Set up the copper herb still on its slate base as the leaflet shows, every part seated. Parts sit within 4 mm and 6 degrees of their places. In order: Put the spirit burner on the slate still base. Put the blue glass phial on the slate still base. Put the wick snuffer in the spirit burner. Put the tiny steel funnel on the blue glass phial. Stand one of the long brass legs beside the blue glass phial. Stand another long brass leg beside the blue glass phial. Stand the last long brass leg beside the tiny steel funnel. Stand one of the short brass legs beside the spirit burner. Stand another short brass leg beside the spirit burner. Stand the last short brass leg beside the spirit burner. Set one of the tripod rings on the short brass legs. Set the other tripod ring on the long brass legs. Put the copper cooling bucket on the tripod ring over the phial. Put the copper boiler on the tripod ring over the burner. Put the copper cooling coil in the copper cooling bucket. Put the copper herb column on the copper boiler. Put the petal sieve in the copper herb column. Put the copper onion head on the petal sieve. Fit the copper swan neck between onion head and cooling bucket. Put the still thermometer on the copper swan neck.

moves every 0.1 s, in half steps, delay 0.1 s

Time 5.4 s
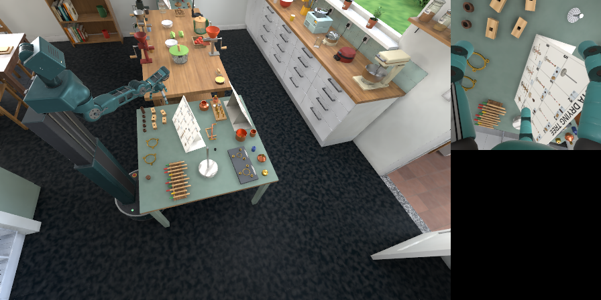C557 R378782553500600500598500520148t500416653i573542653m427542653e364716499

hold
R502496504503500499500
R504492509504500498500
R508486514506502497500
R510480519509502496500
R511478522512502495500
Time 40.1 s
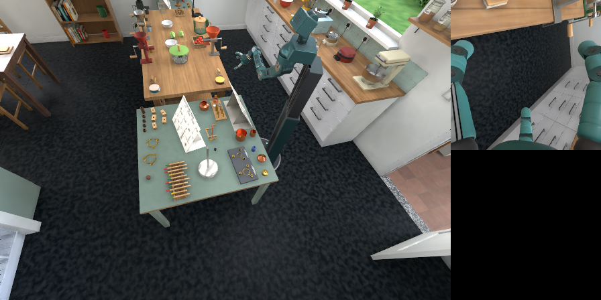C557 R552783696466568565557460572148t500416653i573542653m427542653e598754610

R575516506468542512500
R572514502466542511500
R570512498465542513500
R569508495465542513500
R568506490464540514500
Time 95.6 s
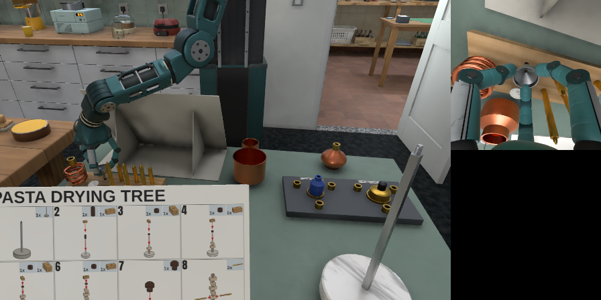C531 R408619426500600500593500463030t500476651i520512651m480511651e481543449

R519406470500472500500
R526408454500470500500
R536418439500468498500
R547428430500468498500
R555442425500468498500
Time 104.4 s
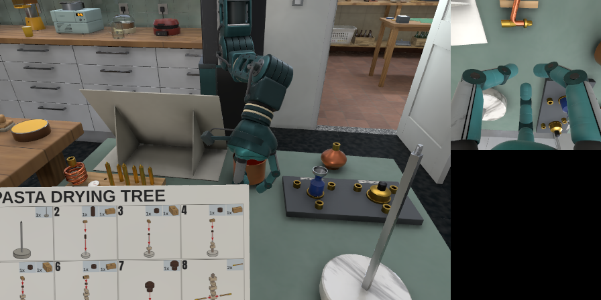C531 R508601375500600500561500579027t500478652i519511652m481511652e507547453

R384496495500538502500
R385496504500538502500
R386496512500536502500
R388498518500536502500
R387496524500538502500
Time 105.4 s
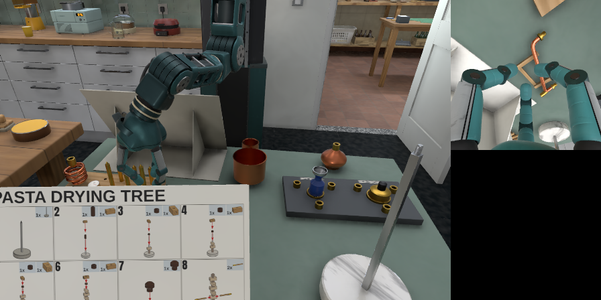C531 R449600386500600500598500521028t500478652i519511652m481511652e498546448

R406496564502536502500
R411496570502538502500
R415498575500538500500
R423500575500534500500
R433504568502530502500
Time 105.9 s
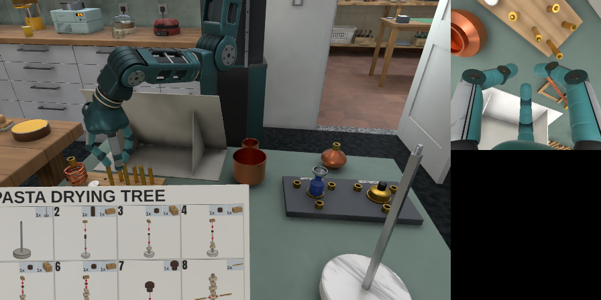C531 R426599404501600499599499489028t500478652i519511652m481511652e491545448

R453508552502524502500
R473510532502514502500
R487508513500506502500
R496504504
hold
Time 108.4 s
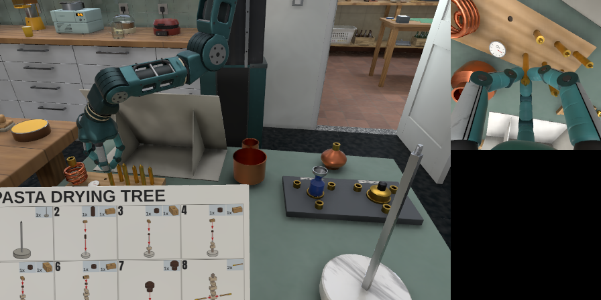C531 R419612412500600501597500477005t500488650i510506650m491505650e488544448

Rm525486480
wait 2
R500492500
R500482500
R502462498500498500500
R502444496500494500500
R509422487500486500500
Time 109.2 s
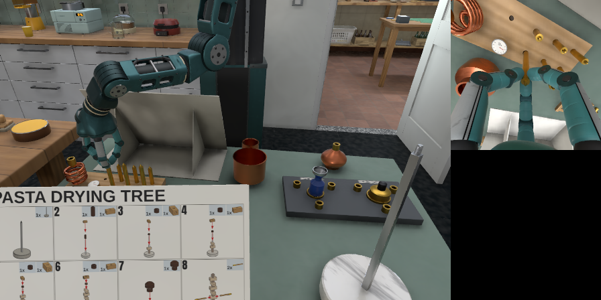C531 R420603412500600501598500480005t500488651i510506650m491505650e489545448

R516410477500478500500
R530408461500472500500
R543416448500470498500
R556430435500468498500
R567442430500468498500
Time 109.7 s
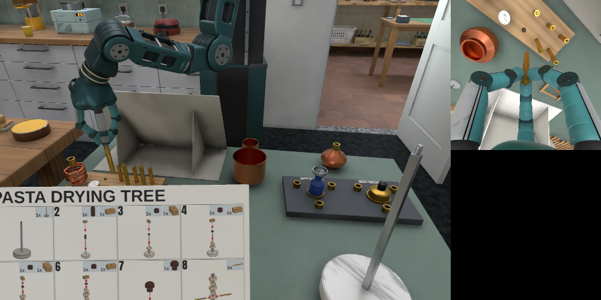C531 R428584402500600501600500503005t500488651i510506650m491505650e491545446

R577458427500468500500
R583468427500468500500
R591478430500468498500
R596484435500470498500
R602492443498470498500
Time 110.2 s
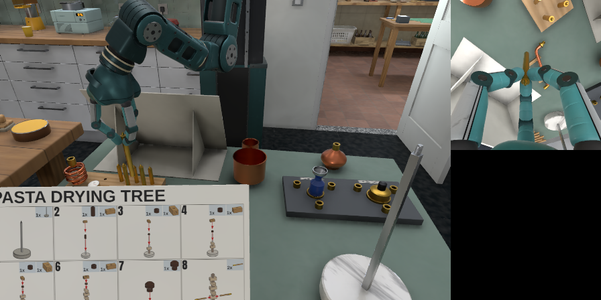C531 R450576384499600501595500530005t500488651i510506650m491505650e495544442

R603496449498468498500
R607498456500468498500
R608498460500468498500
R611498468498470498500
R613500476498470498500
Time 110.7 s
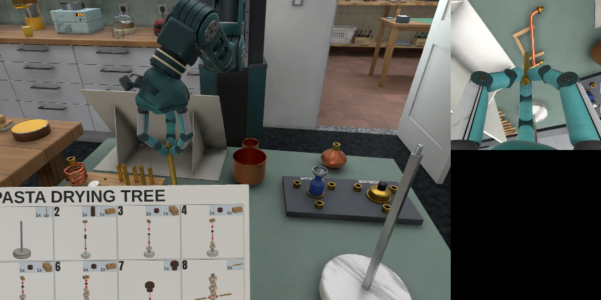C531 R477575372499600501583500555005t500488651i510506650m491505650e502545441

R616500485500468500500
R615500491500468500500t500522486i475485480m525486481
R617500499500468498500
R616500505500470498500
R615500513500470498500
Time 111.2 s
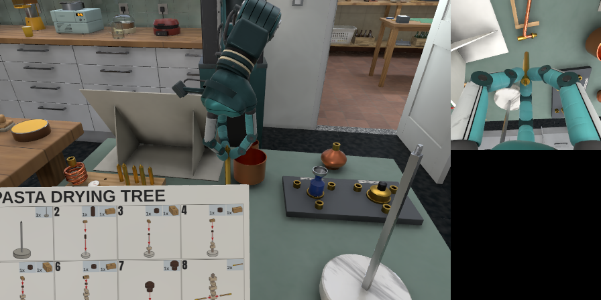C531 R510576371498600500563501578005t500488650i510506650m491505650e509545443

R613498520500468498500
R612500528500468498500
R609500536500468498500
R606500544500470498500
R604500550500470498500
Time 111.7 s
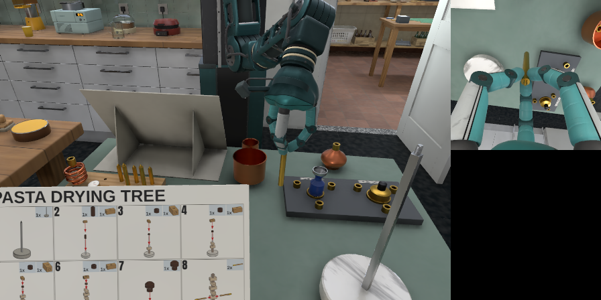C531 R538576379499600500539501592005t500488650i510506650m491505650e514545446

R601500557500468498500
R597502563502468498500
R590508571502468498500
R586514574500470498500
R577524577500470498500
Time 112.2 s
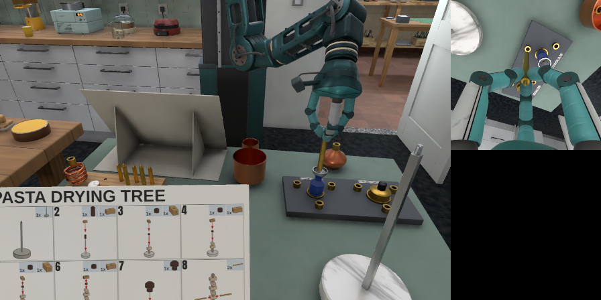C531 R560577395499600499515501599005t500488650i510506650m491505650e517546451

R571536579502468498500
R560556574502468498500
R546572565502470498500
R532584547500472498500
R519584532500476498500
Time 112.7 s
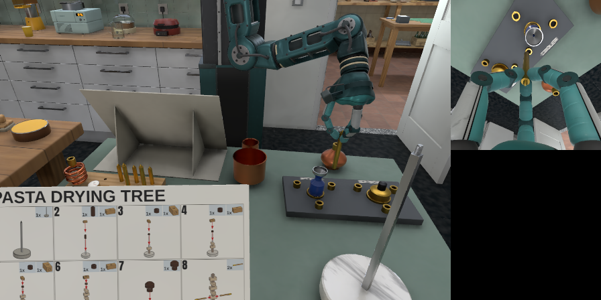C531 R574594412499600499485501599005t500488650i510506650m491505650e514547457

R509566515500484498500
R501544506502492498500
R500520500
hold
hold
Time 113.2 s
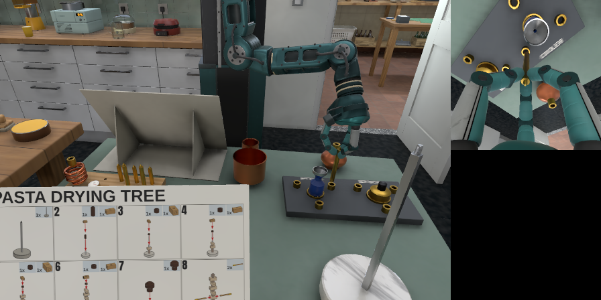C531 R575602414500600500480500598005t500488650i510506650m491505650e512547458

hold
R500500500498500500500
R500504502494500499500
R500508504494498499500
R500510502494500501500
R500510502
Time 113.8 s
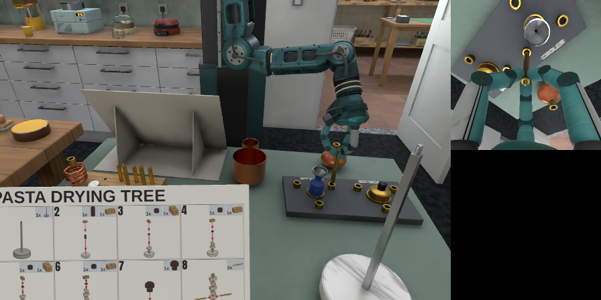C531 R575604414500600497480503598005t500488650i510506650m491505650e511547459

R500510500498500500500
R500510500
R500512500
R500512500
R500510500
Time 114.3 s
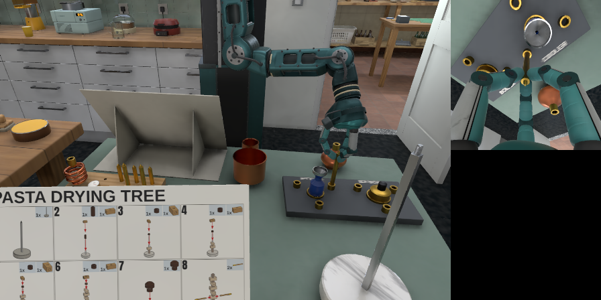C531 R575607414500600496480504598005t500488650i510506650m491505650e511547459

R500508500
R500508500
R500506500t500522485i475485480m524487481
hold
R500500500
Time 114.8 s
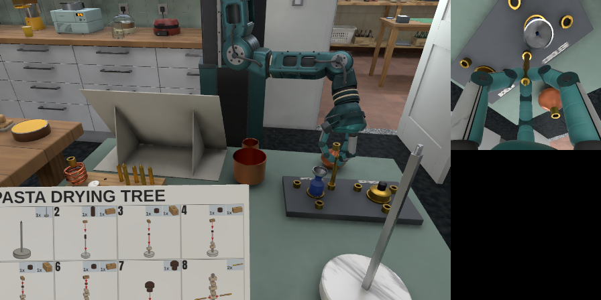C531 R575608414500600496480504598005t500488650i510506650m491505650e511547459

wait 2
Rt500512494i486492492m513493492
Rt500500501i499500500m501500500
Rt500499500i501500500m499500500
Rt500499500i501501500m499501500
Rt500499499i501501500m499501500
Rt500498499i502501499m498501499
Rt500498499
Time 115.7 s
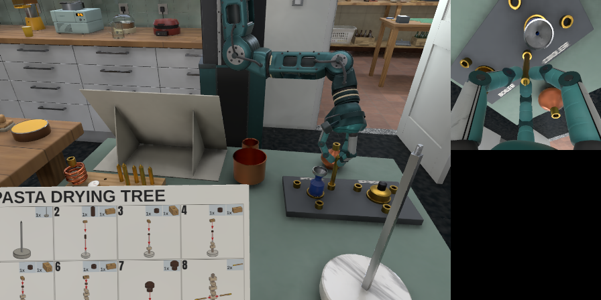C531 R575608414500600496480504598012t500485650i512507650m489507650e511547459

hold
Rt500498501i502501501m497502501
Rt500497501i503502502m496502502
Rt500497502i504502503m496503503
Rt500497501i503502502
R500496500t500498501m498501501
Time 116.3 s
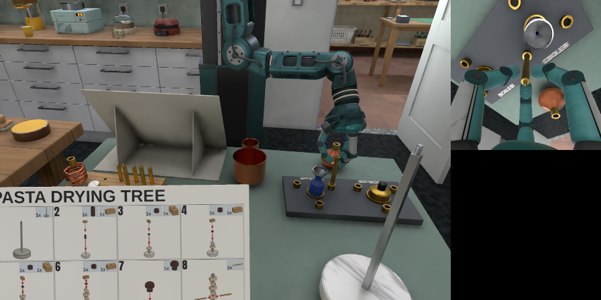C531 R575608414500600496480504598022t500480652i517510652m484509652e511547459

R500488500
R498472500500502500500m499501500
R494456499500506500500
R484448501500512500500t500498500i502501500m498501500
R468452499502522500500
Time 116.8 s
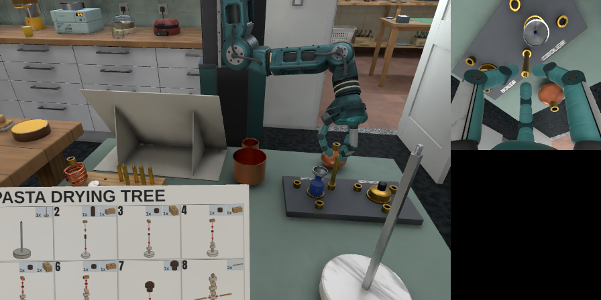C531 R573599414500600496485504599025t500479652i518510652m482510652e510547459

R452466498502532500500i502501500
R438480496502538500500
R428492495500540502500
R426498495500540502500
R426500497500540502500
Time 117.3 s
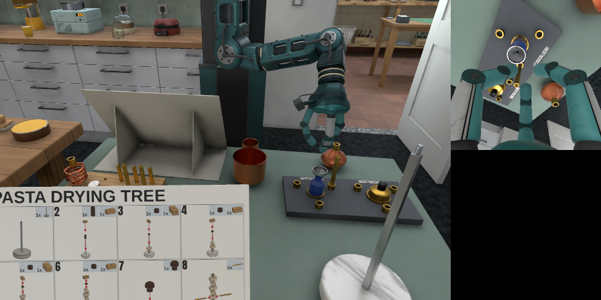C531 R558595413499600497516503599027t500478652i519511653m481511652e503547462

R426500497502538500500
R426500497500538500500
R426500497500540500500
R426500497500540502500
R426500495502540502500
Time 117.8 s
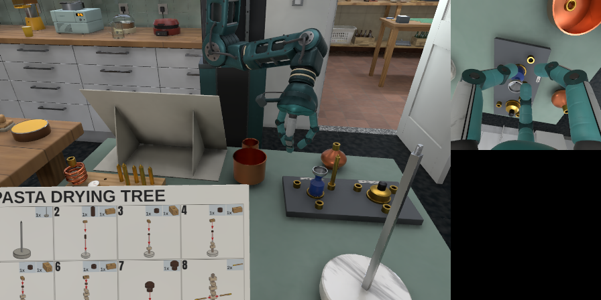C531 R539595413498600498548503587027t500478652i519511653m481511652e496546468

R426500495502540500500
R426500495500540500500
R426500497500540502500
R426500497500538502500
R426500497500538500500
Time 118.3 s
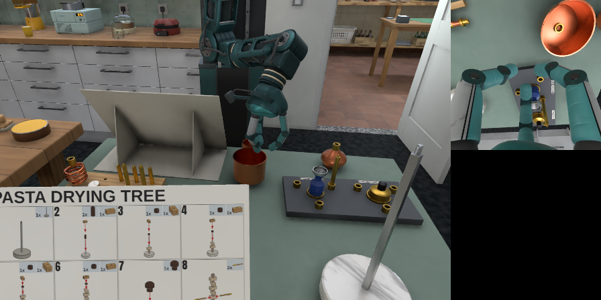C531 R520595412498600500576502565027t500478652i519511653m481511652e494545475

R426502497500540500500
R428500495500540502500
R426500495500540502500
R426500495500540502500
R426500497500540500500
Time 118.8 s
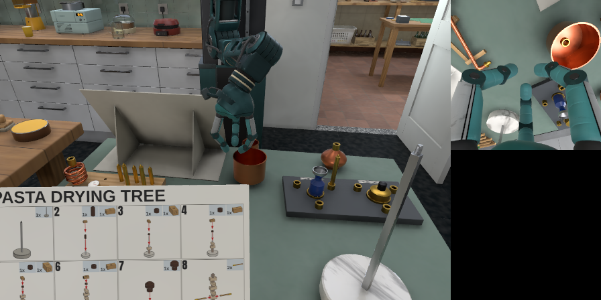C531 R499595411499600500595501531027t500478652i519511653m481511652e500545480

R426500495500538502500
R426500495500538502500
R426498495500540502500
R426500495500540502500
R424500495500540502500
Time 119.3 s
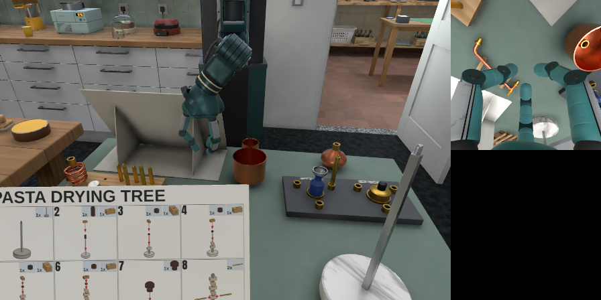C531 R481595410500600500600500497027t500478652i519511653m481511652e507546475

R424500495500538502500
R426498497500538500500
R426500497500540500500
R426500495500540502500
R426500495500540502500
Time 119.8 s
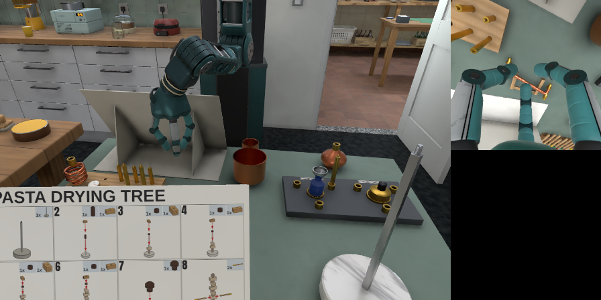C531 R463596410500600500594500466027t500478652i519511653m481511652e506547463

R426500495500540502500
R426502497502540500500
R432508496502536500500
R444518497500532500500
R462526499500524502500
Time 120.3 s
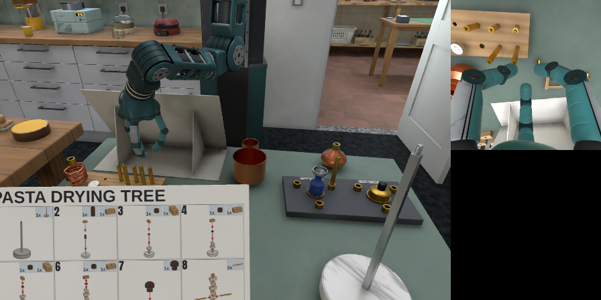C531 R446597409501600500578499437027t500478652i519511653m481511652e498546451

R480524500500516502500
R492518499
R498508500
hold
hold
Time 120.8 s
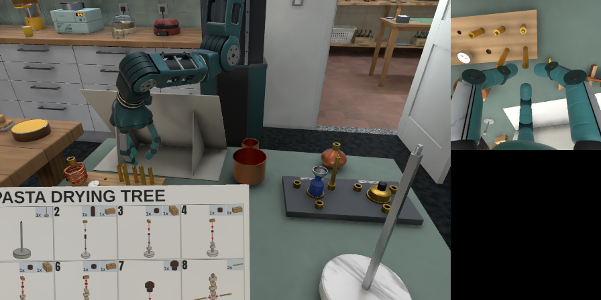C531 R443601409500600500573500432027t500478652i519511653m481511652e496546449

R500512500
R500526500
R500538502
R500542500t500502500i498499500m502499500
R500538500t500506498i492495497m507496497
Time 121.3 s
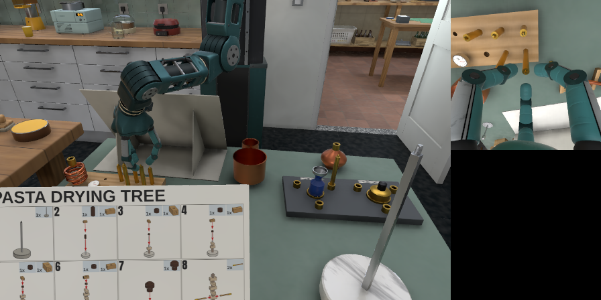C531 R443608409500600500573500432027t500478652i519511653m481511652e496546449

R500528500t500502500i498499500m501499500
R500514500t500506497i491495496m508495496
R500506500t500498501i503501501m498501501
hold
Rt500498502i502501502m498501502
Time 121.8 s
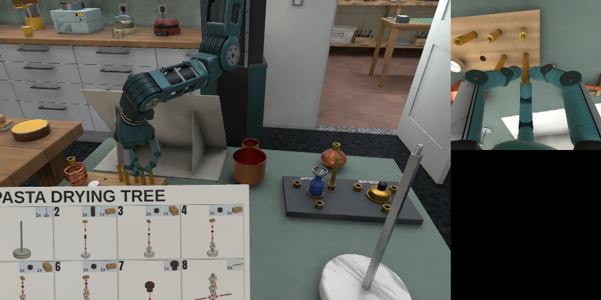C531 R443612409500600500573500432020t500481652i516509652m484509651e496546449

Rt500506501i498499501m502499501
Rt500504501
Rt500505500i496498500m503498500
Rt500505500i496498500m504498500
Ri496498500
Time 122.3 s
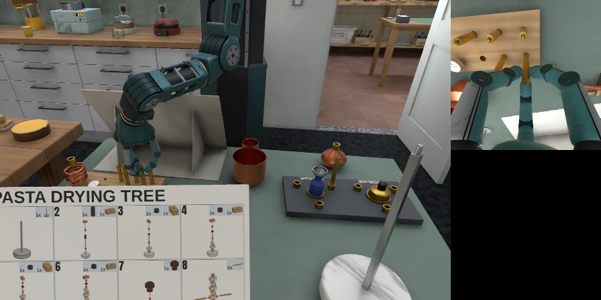C531 R443612409500600500573500432011t500487653i512507652m488507652e496546449

Rt500504498i495497498m504497498
Rt500513492i483490489m516491489
Rt500521487i474485480m525486481
Rt500518489i477487483m523487484
R500498500t500520487i474485479m525485481
Rt500522486i472484477m527484479
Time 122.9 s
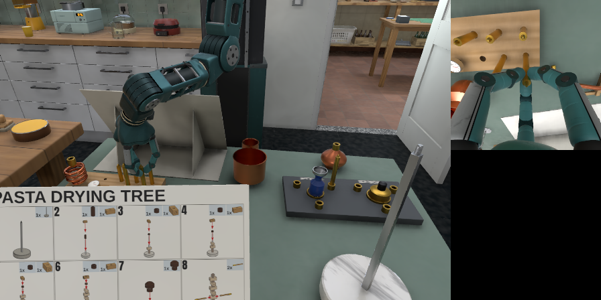C531 R443612409500600500573500432005t500490651i510506651m490506651e496546449

Rm528484478
Rt500522485i471483476m528484477
R500492500
R500482500
R506468499500496500500
R516456497500492500500
R539452496500482500500
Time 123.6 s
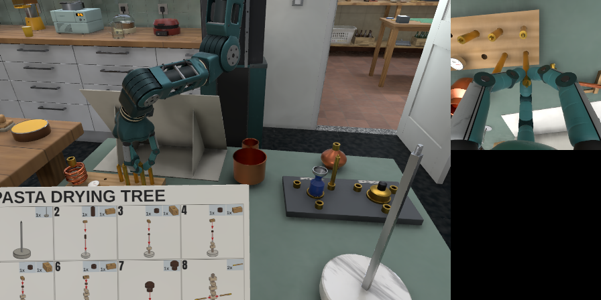C531 R444606409500600500575500434005t500490651i510506651m490506651e497546450

R563460494500472500500
R587474490500464500500
R602488487500460500500
R608496488500460498500
R608500488500460498500
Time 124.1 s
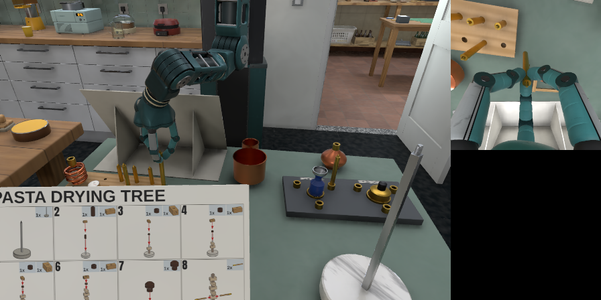C531 R466600406499600500591501459005t500490651i510506651m490506651e505547460

R608500486500460498500
R608500486498460498500
R608500486498460498500
R610500486500460498500
R610500486500460498500
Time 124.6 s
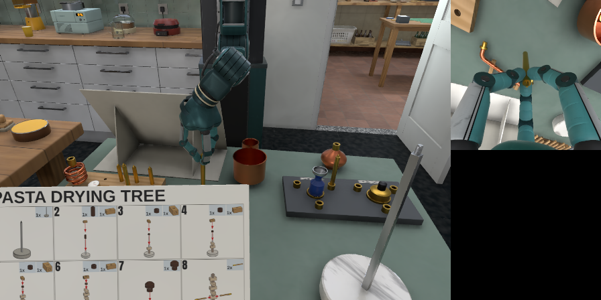C531 R490600403499600500599501490005t500490651i510506651m490506651e505547467

R608500484500460496500
R608500486500460496500
R610500486500460498500
R610500486500458498500
R610500484500458498500
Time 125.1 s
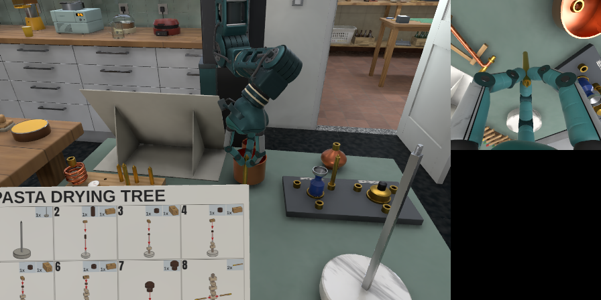C531 R518600400499600500597501525005t500490651i510506651m490506651e505547461

R610500484500460498500t500521486i470484475m529485477
R610498486500460498500
R610498486500460498500
R606500486500460498500
R595504489500464498500
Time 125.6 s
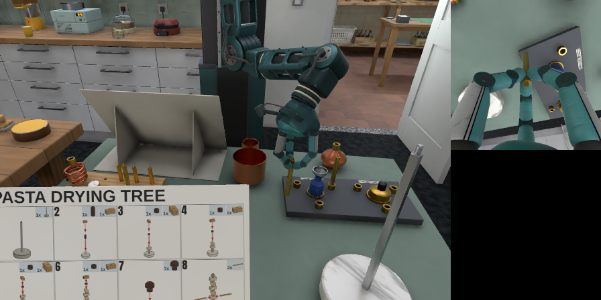C531 R548600396499600500579501561005t500490651i510506651m490506651e515546452

R581506489500470498500
R555510493500480498500
R530510497500488498500
R510508499
hold
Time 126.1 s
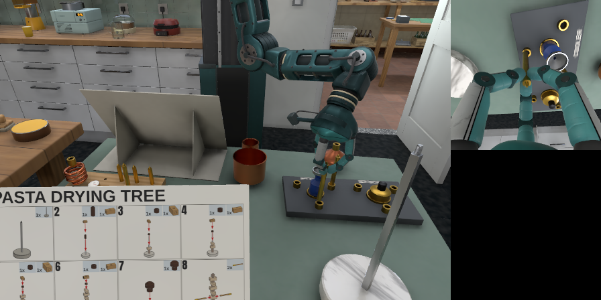C531 R561602394499600500568501573005t500490651i510506651m490506651e521545448

Rt500521487i470484475m529485477
Ri470484475m529485477
Ri470484475m529485477
R500502500502500498500i470484475m529485477
R500506502504500498500i470484475m529485477
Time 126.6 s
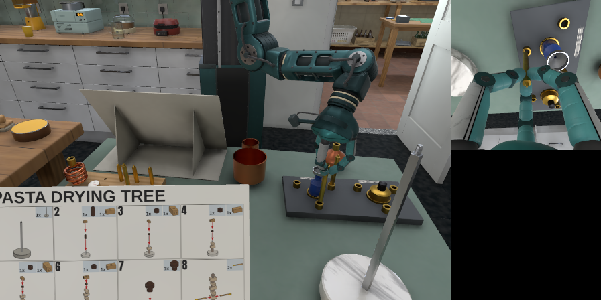C531 R561603394501600501568499573005t500490651i510506651m490506651e521545448

R498508502i470484475m529485477
R500510500504500500500i470484475m529485477
R500510500i470484475m529485477
R500510500i470484475m529485477
R500512500i470484475m529485477
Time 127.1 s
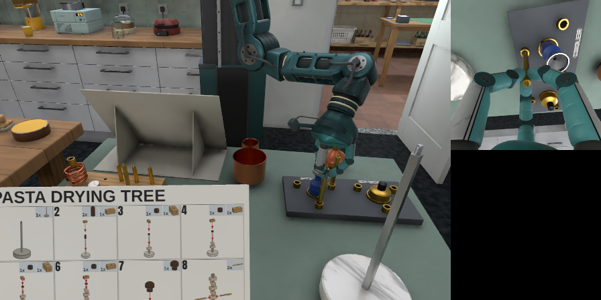C531 R561605394500600503568498573005t500490651i510506651m490506651e522544447

R500512500i470484475m529485477
R500510500i470484475m529485477
R500510500i470484475m529485477
R500510500i470484475m529485477
R500508500i470484475m529485477
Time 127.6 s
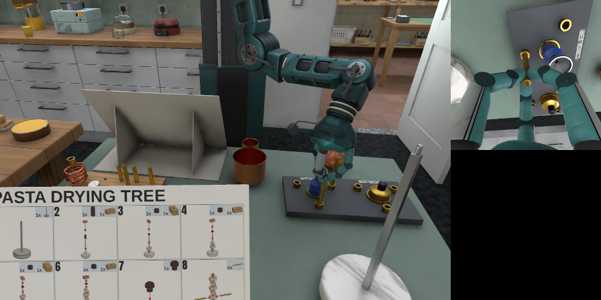C531 R561608394500600503568498573005t500490651i510506651m490506651e522544447

Ri470484475m529485477
Ri470484475m529485477
Ri470484475m529485477
Ri470484475m529485477
R500502500t500516491i476488483m523488484
Rt500506497i491495495m508496495
Rt500499500i501500500m499500500
Rt500499500
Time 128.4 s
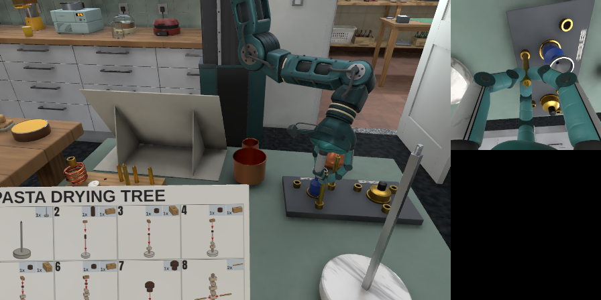C531 R561608394500600503568498573009t500488652i512507652m488507651e522544447

Rt500498500i501501500m499501500
Rt500498500i501501500m499501500
Rt500495500i504502500m496502500
Rt500494500i505503500m495503500
Rm496502501
Rt500497501
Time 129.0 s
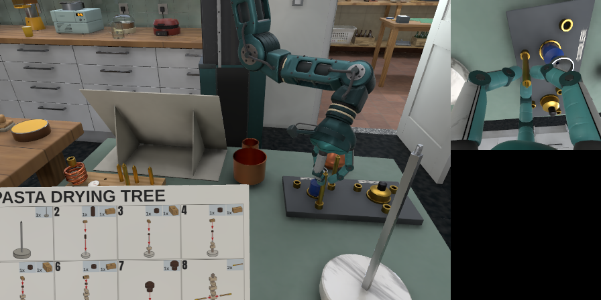C531 R561609394500600503568498573019t500483652i515509652m484509651e522544447

hold
hold
R500498500
R500490500
R498482500
R492470495500502500500
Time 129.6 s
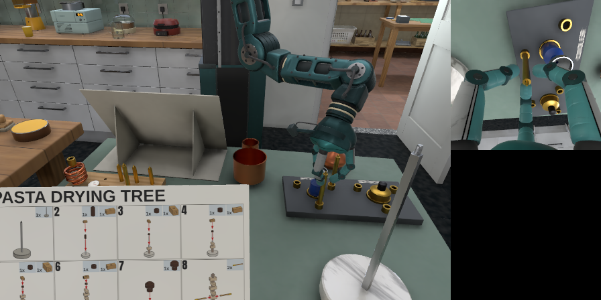C531 R561607394500600503568498573023t500481653i517510652m483510652e522544447

R481462486500508500500t500497500i502501500m498501500
R460468472500516500500
R438480458500524500500
R418490448500530500500
R409496445498534500500
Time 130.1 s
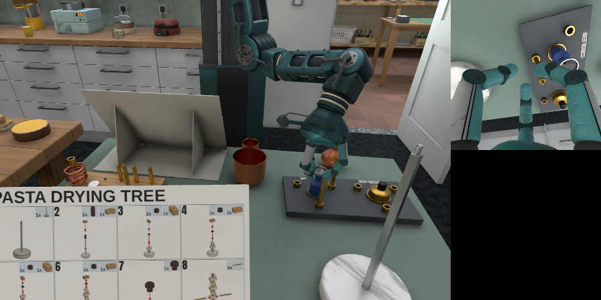C531 R549600386501600503579497561027t500478653i519511652m481511652e519545445

R402498451498536502500
R398498456498538502500
R395498464500536502500
R392498470500536502500
R392498476500536502500
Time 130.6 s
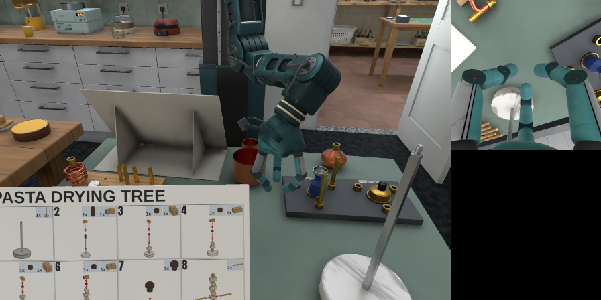C531 R520600375502600502595498530027t500478653i519511652m481511652e513545442

R391498484498536502500
R390500492498536502500
R390500500500536502500
R389498506500536502500
R390498512500536502500
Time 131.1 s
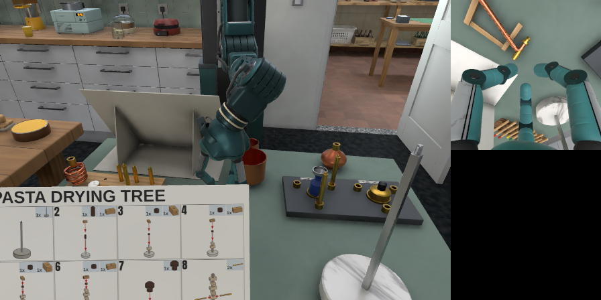C531 R491600374502600501600498498027t500478653i519511652m481511652e507544440

R392498520500536502500
R393498526500536502500
R394498534500536502500
R398498541500536502500
R401498549500536504500
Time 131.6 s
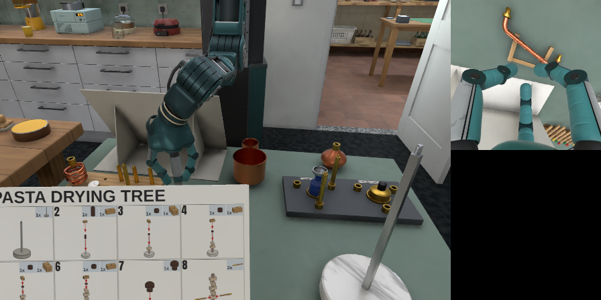C531 R467599382502600500595498470027t500478653i519511652m481511652e500544440

R403498553500536504500
R408500560502536502500
R412500564502536502500
R415498573502536502500
R421498575500536502500
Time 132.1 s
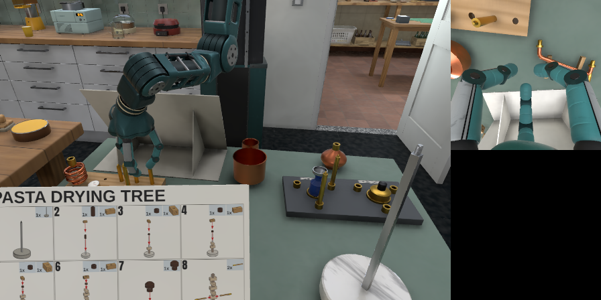C531 R442599399501600500579499439027t500478653i519511652m481511652e493544442

R431502570500532502500
R444508559502528502500
R464512539502518502500
R482512520502510502500
R493508507
